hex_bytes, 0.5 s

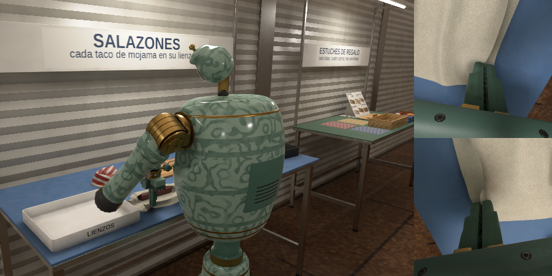R -86 609 1448, -1 100 2, -70 -3 71, 2. L -212 610 1331, -3 100 2, 71 3 -70, 2. Base. Camera 643, 1 24 97, 100 -2 0

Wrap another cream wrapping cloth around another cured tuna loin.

8019E05B67997F6801FFB7FD6265AF86980D800FFF800800800
